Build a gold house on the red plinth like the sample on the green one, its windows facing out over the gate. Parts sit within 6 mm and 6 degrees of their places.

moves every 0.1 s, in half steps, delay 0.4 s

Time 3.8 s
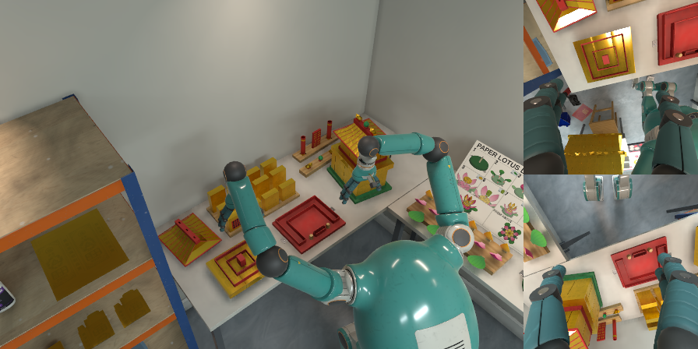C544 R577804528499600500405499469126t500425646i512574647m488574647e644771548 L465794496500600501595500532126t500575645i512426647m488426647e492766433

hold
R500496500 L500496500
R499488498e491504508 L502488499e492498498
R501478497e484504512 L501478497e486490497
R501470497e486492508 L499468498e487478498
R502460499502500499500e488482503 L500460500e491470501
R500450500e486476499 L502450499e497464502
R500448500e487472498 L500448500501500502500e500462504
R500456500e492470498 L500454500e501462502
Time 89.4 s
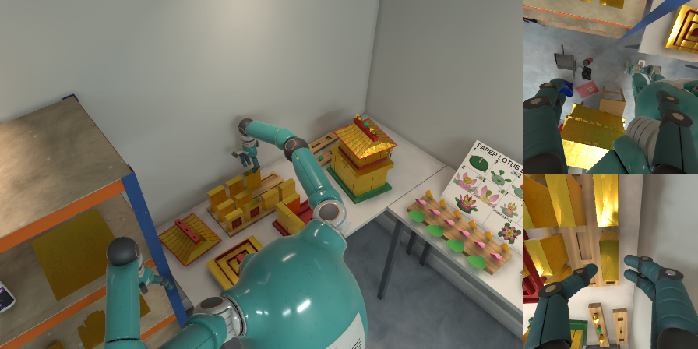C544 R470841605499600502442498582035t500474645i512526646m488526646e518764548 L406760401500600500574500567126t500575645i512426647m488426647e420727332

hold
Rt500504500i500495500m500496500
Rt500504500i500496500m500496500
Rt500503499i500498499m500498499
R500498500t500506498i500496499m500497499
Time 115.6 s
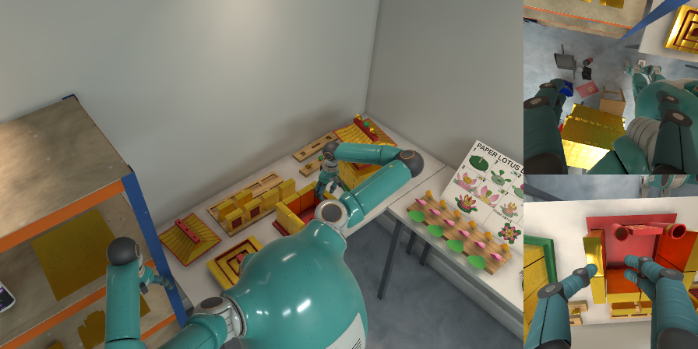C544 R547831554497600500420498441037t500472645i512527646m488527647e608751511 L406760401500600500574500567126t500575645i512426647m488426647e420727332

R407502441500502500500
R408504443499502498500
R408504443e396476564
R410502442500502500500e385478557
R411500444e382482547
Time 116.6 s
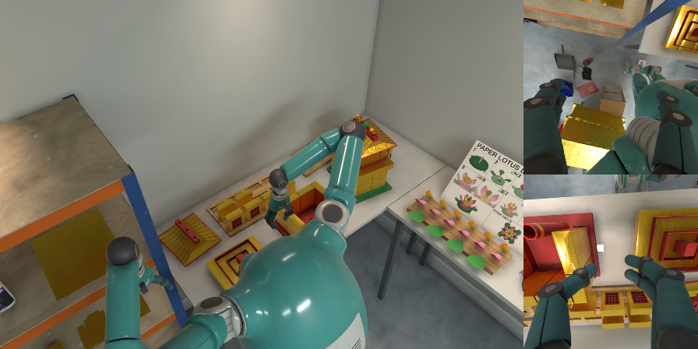C544 R497833521498600499419498442038t500472645i512528646m488528647e566743543 L406760401500600500574500567126t500575645i512426647m488426647e420727332

R411510444e379502481
R422522451501500502500
R442546465
R462554479
R484550493
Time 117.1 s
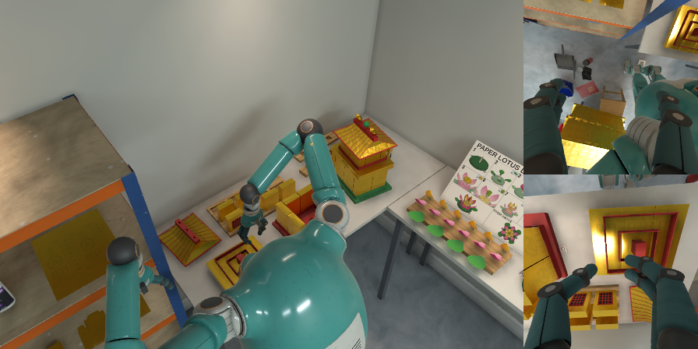C544 R471834505499600499418498443038t500472645i512528646m488528647e529741546 L406760401500600500574500567126t500575645i512426647m488426647e420727332

R496534498
R500516500
hold
hold
hold
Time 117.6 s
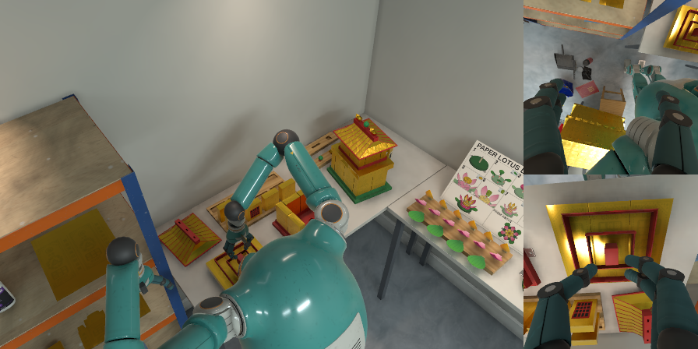C544 R460846497498600498418498443038t500472645i512528646m488528647e508749543 L406760401500600500574500567126t500575645i512426647m488426647e420727332

R500512496t500502500i500498500m500498500
R500524493t500505499i500496499m500496499
R501534495t500502500i500498500m500498500
R499536498t500499500e485520498
R500534500
R500524500t500503500i500497500m500496500
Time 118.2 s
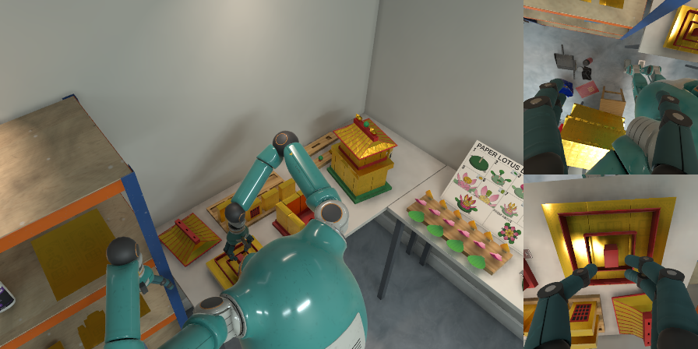C544 R460848497498600498418497443038t500472645i512527646m488527647e507751543 L406760401500600500574500567126t500575645i512426647m488426647e420727332

R500514500t500507500i500493500m500493500
Rt500503500i500498500m500498500
R500502500t500501500i500498500m500498500
Rt500504500i500496500m500495500
Rt500504500m500495500
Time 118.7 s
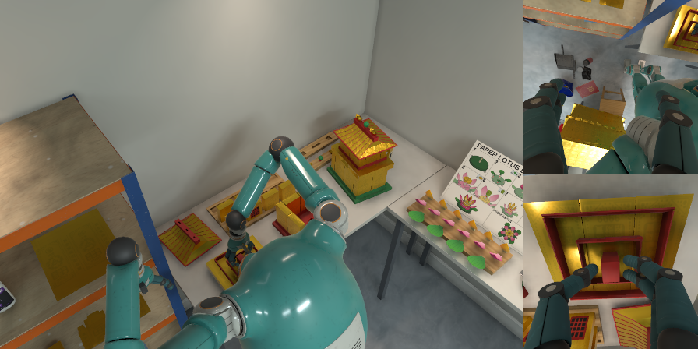C544 R460857496498600498418497443034t500474645i512525646m488525646e504756542 L406760401500600500574500567126t500575645i512426647m488426647e420727332

R500496500i500495500m500495500
R500480500t500501500i500499500m500499500
R500460500t500506498i500497498m500496498
R504434502t500510496i500494497m500493497
R510414506t500510496
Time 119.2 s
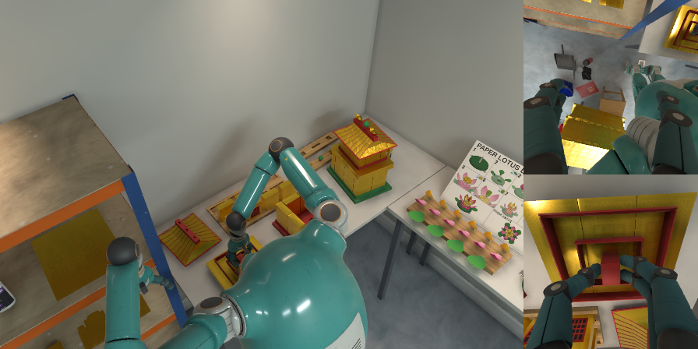C544 R460858496498600498418497443022t500480645i512519647m488519647e504757542 L406760401500600500574500567126t500575645i512426647m488426647e420727332

R519404512t500510496i500493498m500492497e552432502
R530406519499502498500e568436504
R543414530e582448505
R556428539e597460507
R565442547e609476507
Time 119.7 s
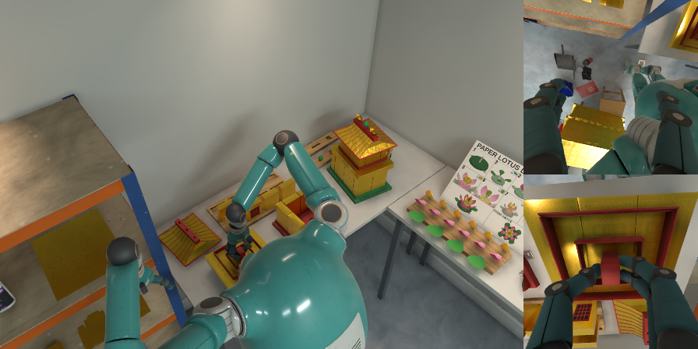C544 R461844497497600499418497443020t500481645i512518646m488518646e509748543 L406760401500600500574500567126t500575645i512426647m488426647e420727332

R573456552499498498500e616488503
R578470556
R580480560
R582492560
R582494560500500500500
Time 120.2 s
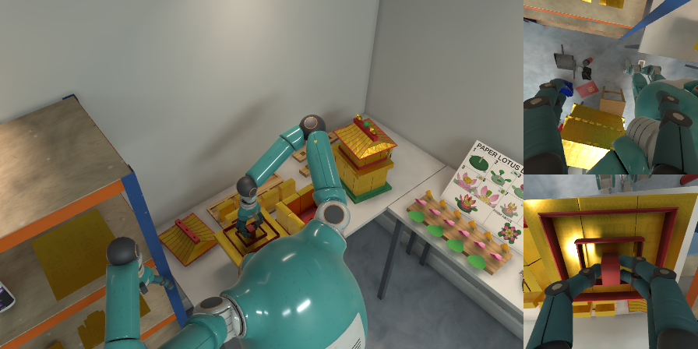C544 R474822507498600499418498444019t500481645i512518646m488518646e534735544 L406760401500600500574500567126t500575645i512426647m488426647e420727332

R582496560
R581496561
R581496561499498498500
R581496561
R581496561
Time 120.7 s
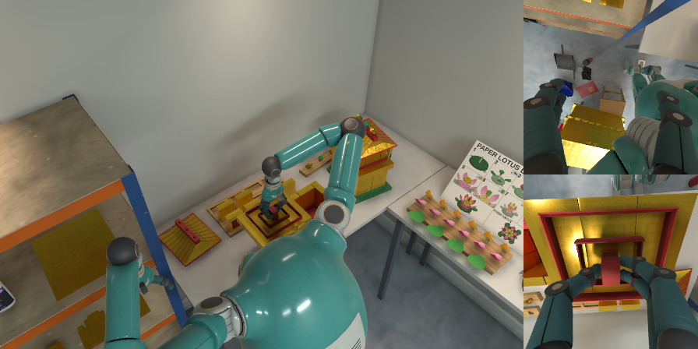C544 R496817524498600499418498443019t500481645i512518646m488518646e568739541 L406760401500600500574500567126t500575645i512426647m488426647e420727332

R579496558
R569502550
R551508539e533518473
R531520525e518516487
R514526512e506502494
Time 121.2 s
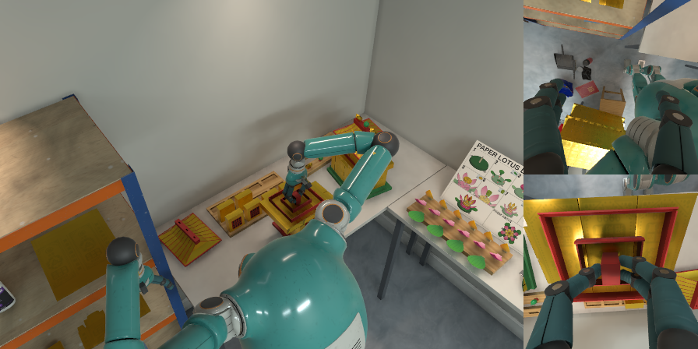C544 R519815541499600499418498442019t500481645i512518646m488518646e592746528 L406760401500600501574500567126t500575645i512426647m488426647e420727332

R505518504e502498499
R500506500
R498498501503500501500
hold
hold
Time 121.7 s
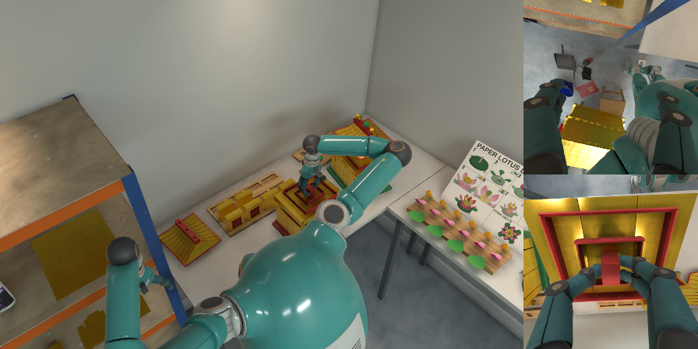C544 R532819550499600499418499442019t500481645i512518646m488518646e600749521 L406760401500600500574500567126t500575645i512426647m488426647e420727332

R499500498
R497504499500498500500
R496508500
R496510500500498500500
R498510501
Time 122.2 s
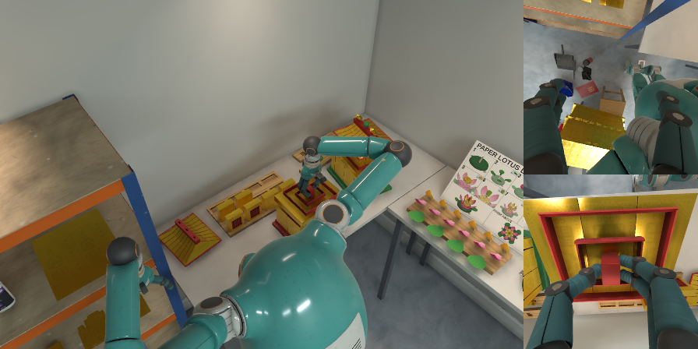C544 R532820550499600500418499442019t500481645i512518646m488518646e600749521 L406760401500600500574500567126t500575645i512426647m488426647e420727332

R500510500
R500512500
R502512499
R502510499
R500510500
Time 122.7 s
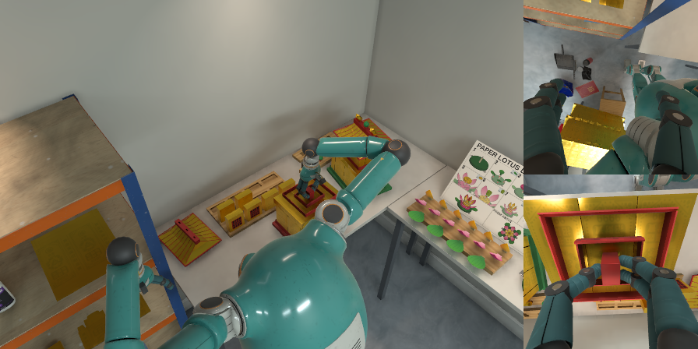C544 R531822551499600500419499441019t500481645i512518646m488518646e599749522 L406760401500600500574500567126t500575645i512426647m488426647e420727332

R500512500
R500512500
R500510500
R500510500
R500500500
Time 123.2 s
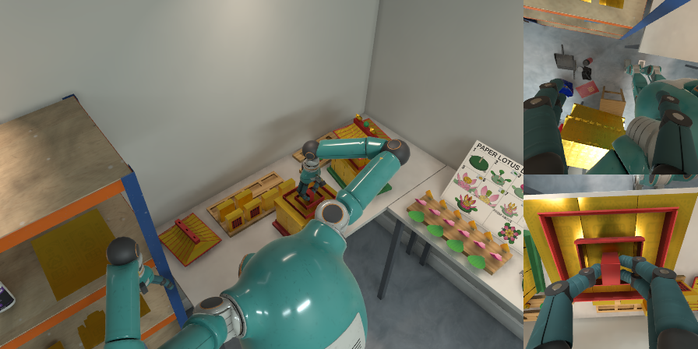C544 R531825550499600500419499441019t500481645i512518646m488518646e599749522 L406760401500600500574500567126t500575645i512426647m488426647e420727332

hold
hold
hold
hold
hold
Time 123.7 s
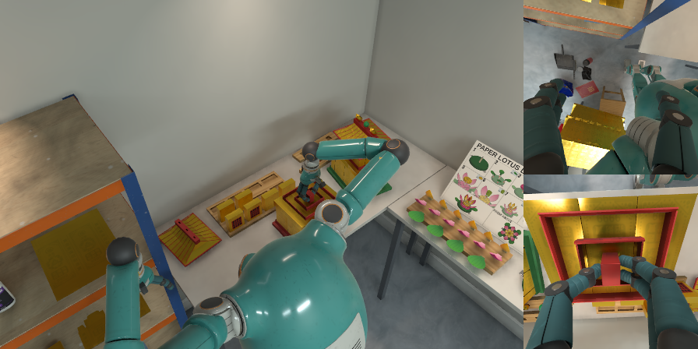C544 R531827550499600500419499441019t500481644i512518646m488518646e598749523 L406760401500600500574500567126t500575645i512426647m488426647e420727332

hold
Rt500506498i500496499m500495499
Rt500501500i500499500m500499500
Rt500499500i500501500m500501500
Rt500498500i500503500m500502500
Rt500497500i500504500m500504500
Rt500495500i500505500m500506500
Rt500495500i500505500
Rm500504500
hold
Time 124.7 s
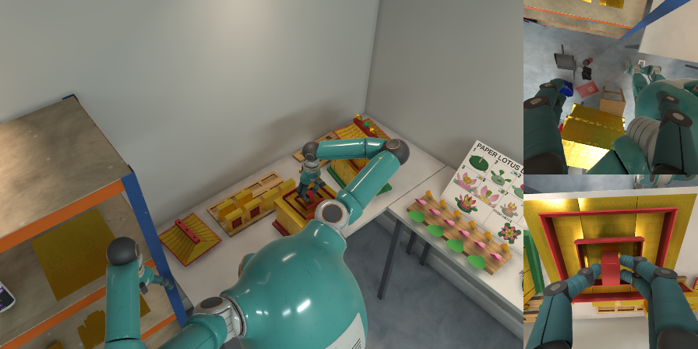C544 R531827550499600500419499441023t500479645i512520646m488519646e598749523 L406760401500600500574500567126t500575645i512426647m488426647e420727332

Rt500499500
R500492500
R500474500
R497456507501502502500
R492444519500508500500
R484448533500516500500
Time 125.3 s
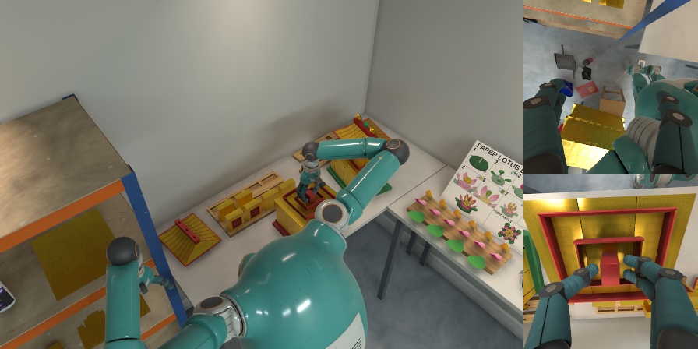C544 R531827550499600500419499441034t500474645i512526646m488525646e598749523 L406760401500600500574500567126t500575645i512426647m488426647e420727332

R479472550500524500500
R474496562500530500500t500497500i500503500m500503500
R469514570502532499500
R468524571501534497500
R467526566502536499500
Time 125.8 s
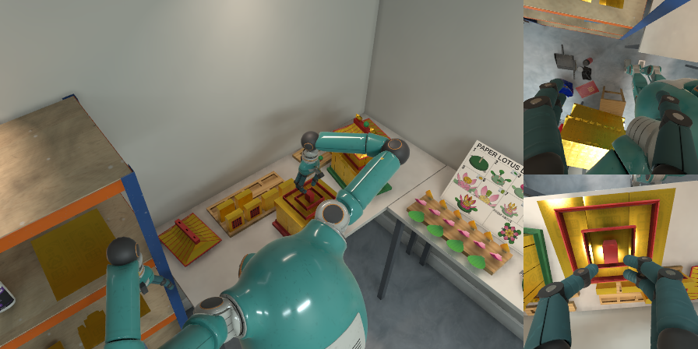C544 R529815554499600500416499446035t500474645i512526646m488526646e598748523 L406760401500600500574500567126t500575645i512426647m488426647e420727332

R466526555503536501500
R460526542501536502500e448496531
R457526530500536500500e448492526
R456524519502536499500
R455526506503534501500
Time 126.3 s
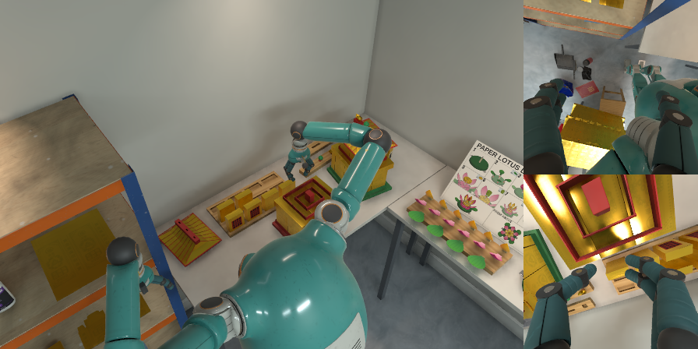C544 R521819572499600500403500475040t500471645i512528646m488528646e584745534 L406760401500600500574500567126t500575645i512426647m488426647e420727332

R452526494501534502500
R449526484500536500500
R446526479500536500500
R446528476501536502500
R448528475501536502500
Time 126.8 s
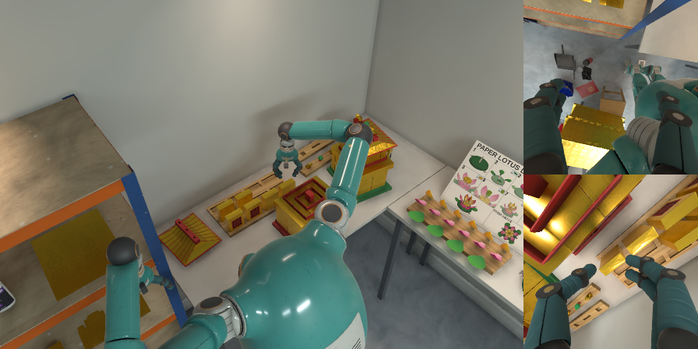C544 R509826580499600501400499509041t500471645i512529646m488528646e570745542 L406760401500600500574500567126t500575645i512426647m488426647e420727332

R448526475500536500500
R446526476500534500500e448500510
R446526476501536502500
R446526476501536502500
R448528475500536500500
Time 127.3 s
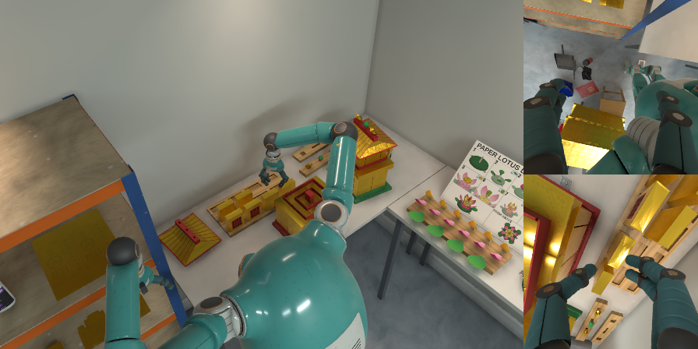C544 R494834574499600501409499542041t500471645i512529646m488528646e558746546 L406760401500600500574500567126t500575645i512426647m488426647e420727332

R450524479501534502500
R456522482501530502500
R467516484500522500500
R479510489500514500500
hold
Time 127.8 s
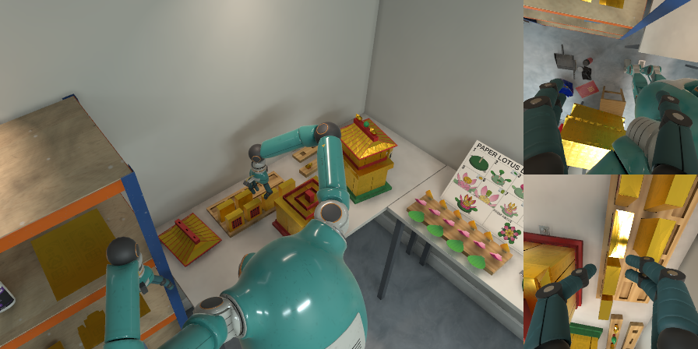C544 R479842567499600502429498570041t500471645i512529646m488528646e544748549 L406760401500600500574500567126t500575645i512426647m488426647e420727332

hold
hold
R500500500
R498506501i500499500m500499500
R498522504500498500500t500504500i500497500m500497500
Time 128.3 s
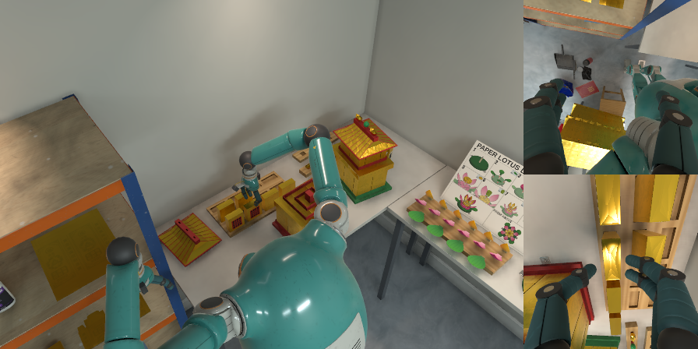C544 R471846563499600502443498582041t500471645i512529646m488528646e536750549 L406760401500600500574500567126t500575645i512426647m488426647e420727332

R496536505t500500501i500499500m500499500e483514503
R498540504t500503500i500497500m500497500
R499530503t500504500i500496500m500495500
R498514501t500505500
R500506500t500504500i500496500m500495500
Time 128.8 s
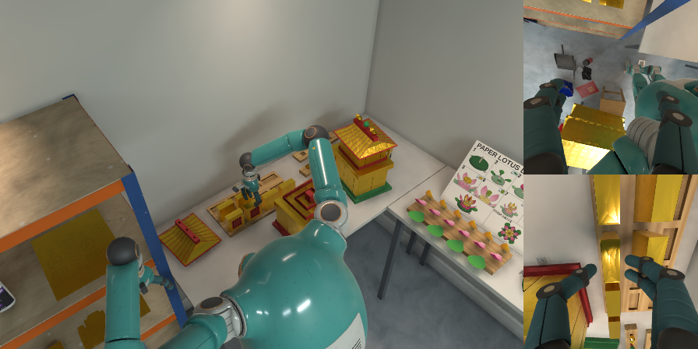C544 R471849563499600502442498582038t500472645i512527646m488527646e535751549 L406760401500600500574500567126t500575645i512426647m488426647e420727331

Rt500504500i500496500m500495500
Rt500504500i500496500
Rt500501500i500499500m500499500
R502494499t500504498i500498499m500497499
R502474499t500508497i500496498m500495498
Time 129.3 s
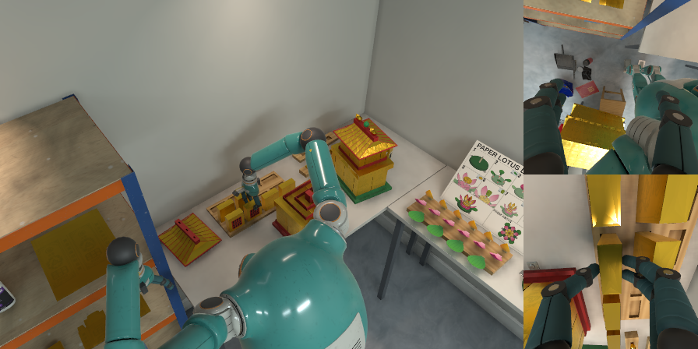C544 R471854564499600502442498581028t500477645i512522646m488521647e533754550 L406760401500600500574500567126t500575645i512426647m488426647e420727332

R499448498i500495498m500494498
R502424496t500508498i500494499m500493498
R509406495e532450488
R518398494e540450485
R528400493e551454484
R539406488497498499500e561460482
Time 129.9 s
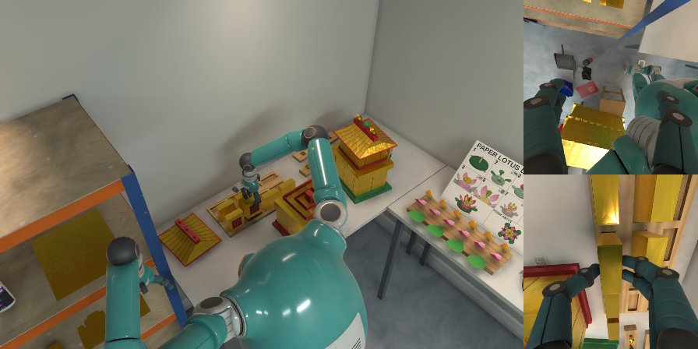C544 R471846564499600502442498581025t500479645i512521646m488521646e535751550 L406760401500600500574500567126t500575645i512426647m488426647e420727332

R554410484e570468481
R564418483e581476475
R575430481e582486474
R584444478e594498470
R589448477e595504464
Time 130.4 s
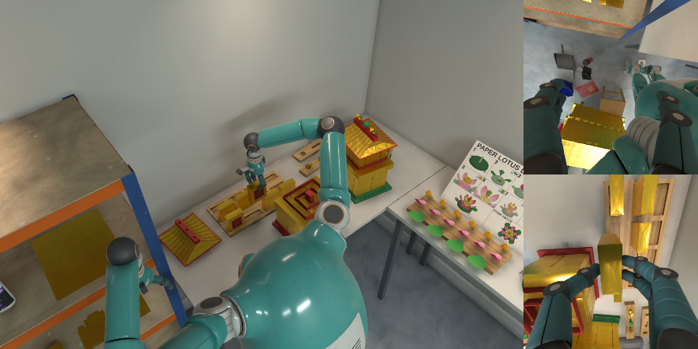C544 R479819562499600502441498581025t500479645i512521646m488520646e548739545 L406760401500600500574500567126t500575645i512426647m488426647e420727332

R595464476
R597470475497500499500
R600474476
R600476476
R601478475
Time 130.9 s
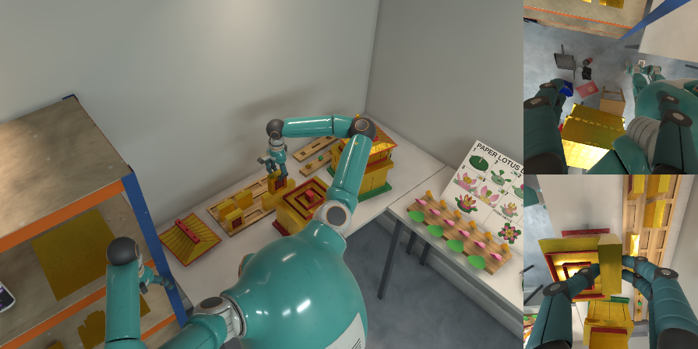C544 R502801556499600503441497581025t500479645i512521646m488520646e572736537 L406760401500600500574500567126t500575645i512426647m488426647e420727332

R598482477499498498500
R594494479
R579514481e550556447
R559540486e539542451
R537556492e528516458
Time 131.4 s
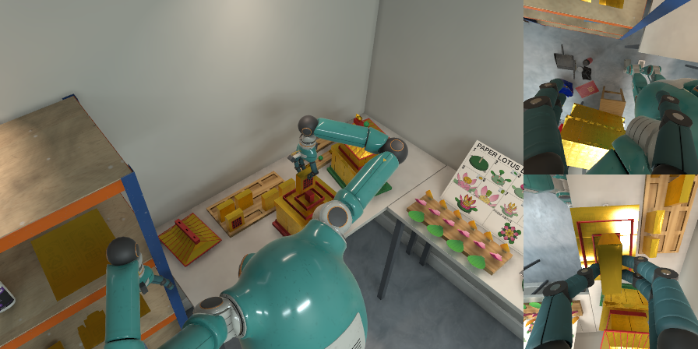C544 R530794549499600503442497581025t500479645i512521646m488520646e597748524 L406760401500600500574500567126t500575645i512426647m488426647e420727332

R517552497e515502475
R504538500e510498485
R500520500e505498492
Re502502499
hold
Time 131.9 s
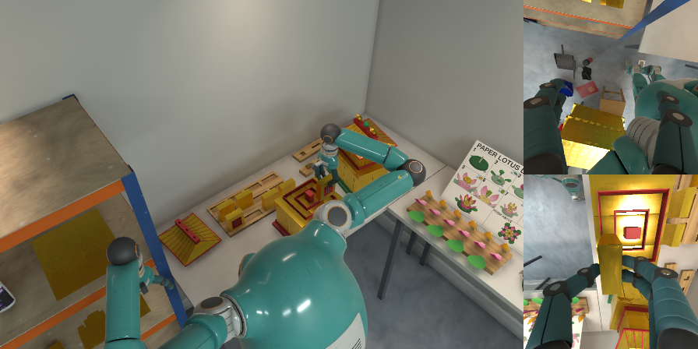C544 R547802545500600502441498581025t500479645i512521646m488520646e610760509 L406760401500600500574500567126t500575645i512426647m488426647e420727332

hold
R500502500503500501500
R499506498504500502500
R499512498
R500518500
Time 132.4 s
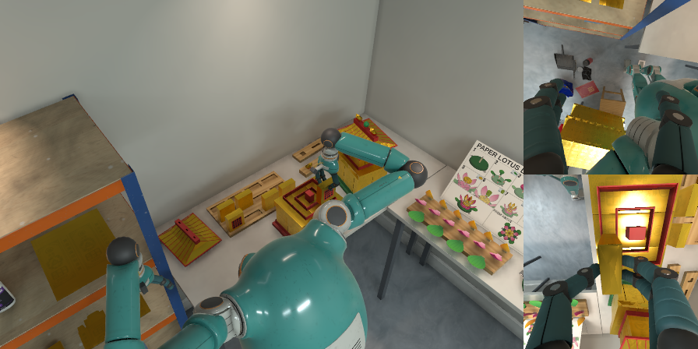C544 R547806545500600502441498581025t500479645i512521646m488520646e611760507 L406760401500600501574500567126t500575645i512426647m488426647e420727332

R501522502
R504522502
R504520502
R503516501
R500508500
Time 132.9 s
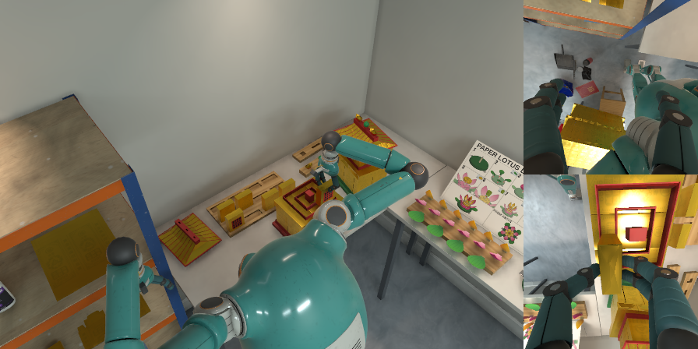C544 R547809545499600504441496581025t500479645i512521646m488520646e612760506 L406760401500600500574500567126t500575645i512426647m488426647e420727332

R500502500
hold
hold
Rt500504499i500497499m500497499
Rt500499500i500499500m500499500
Rt500498500i500502500m500502500
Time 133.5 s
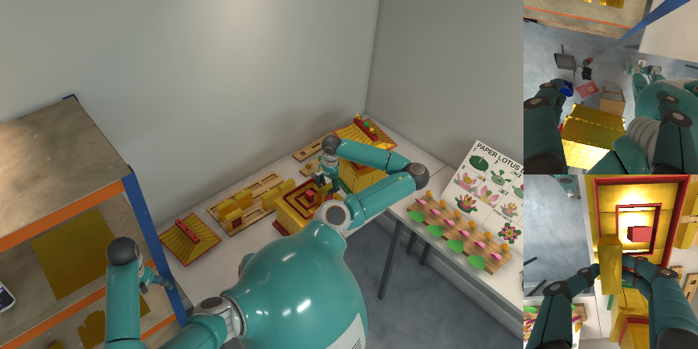C544 R548813546499600504441496581026t500478645i512521646m488521646e612760505 L406760401500600500574500567126t500575645i512426647m488426647e420727332

Rt500497500i500503500m500503500
Rt500497500i500504500m500504500
Rt500496500i500504500m500504500
Rm500504500
Ri500502500
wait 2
R500490500
R500468500
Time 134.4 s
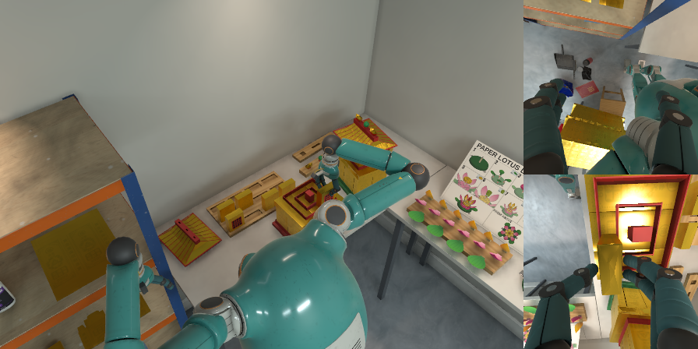C544 R548813546499600504441496581035t500473645i512526647m488525647e612760505 L406760401500600500574500567126t500575645i512426647m488426647e420727332

R494450501t500498500i500502500m500502500e494502513
R485440502
R466452502m500501500
R444480503
R423506504
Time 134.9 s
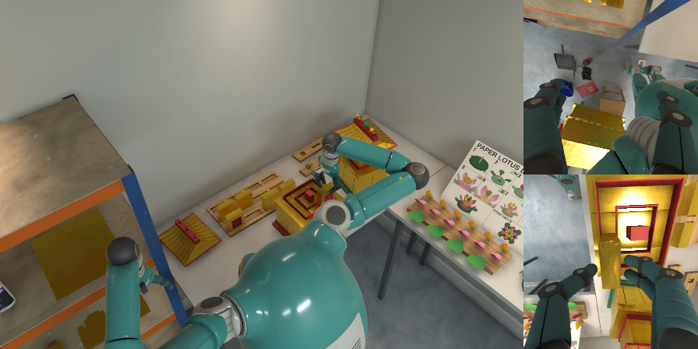C544 R548809546499600504441496581037t500472645i512527647m488527647e612760505 L406760401500600500574500567126t500575645i512426647m488426647e420727332

R410526505500502500500
R401534506
R399536507
R399536507500500500500
R399536507
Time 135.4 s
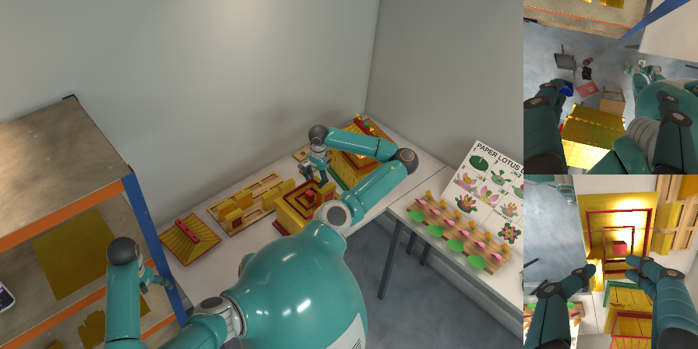C544 R533803546499600504441496581041t500470645i512528647m488528647e605753516 L406760401500600500574500567126t500575645i512426647m488426647e420727332

R399536507500502500500
R399536507e394476545
R397536508e387480537
R397534508
R399534507
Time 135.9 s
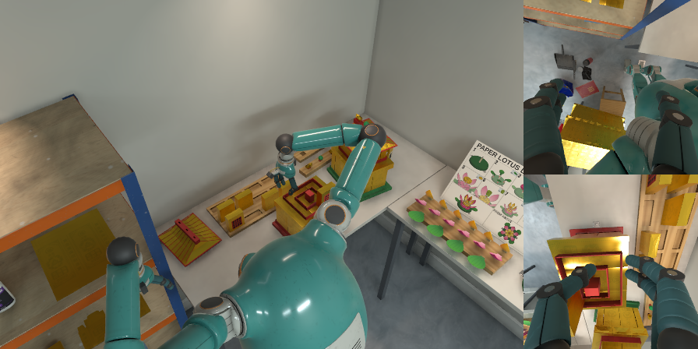C544 R504813548500600503441497581041t500470645i512528647m488528647e581741535 L406760401500600500574500567126t500575645i512426647m488426647e420727332

R399536507
R399538507
R401540506e395522504
R413550506e407528500
R434564507e426540500
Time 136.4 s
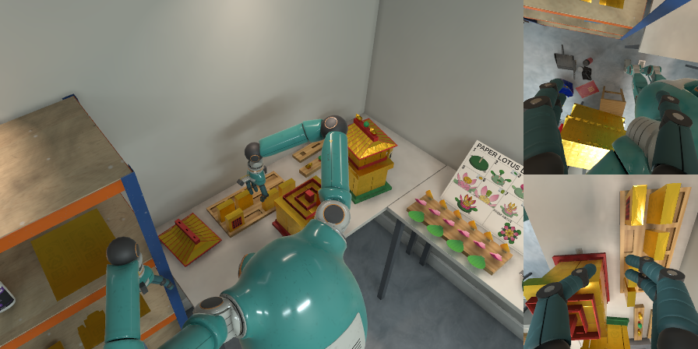C544 R476823549500600502442498581041t500470645i512528647m488528647e550738545 L406760401500600500574500567126t500575645i512426647m488426647e420727332

R459566506e449538500
R481556504e470530501
R496536500e489520502
R500514500
hold
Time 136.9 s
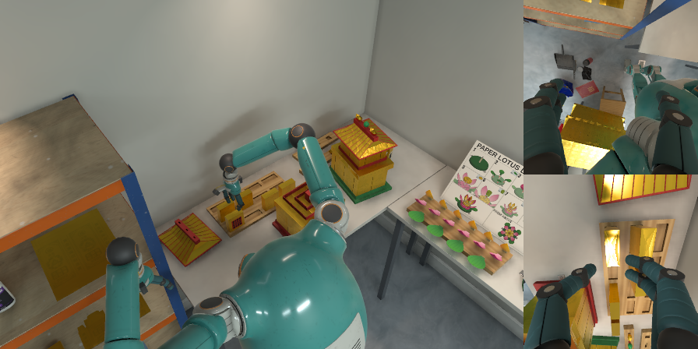C544 R453838550499600501442499581041t500470645i512528647m488528647e523746546 L406760401500600500574500567126t500575645i512426647m488426647e420727332

R502502499
hold
R500506500t500502500i500498500m500498500
R500518500t500506499i500495499m500496499
R500528500t500502500i500498500m500499500
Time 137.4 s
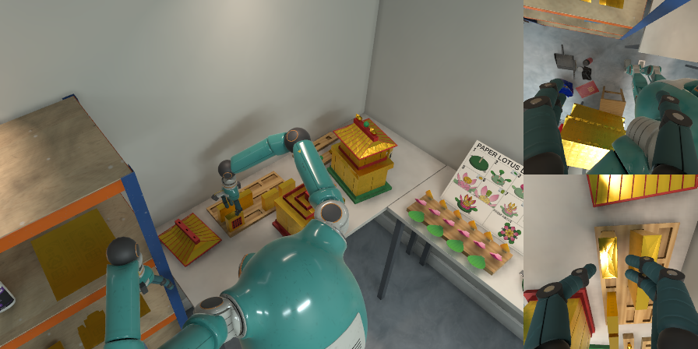C544 R451845550499600501442498581041t500470645i512528647m488528647e518750546 L406760401500600500574500567126t500575645i512426647m488426647e420727332

R499534498502500499500t500499500
R501534497i500502500
R501528497i500501500
R500518500t500504500i500495500m500495500
R500510500i500495500
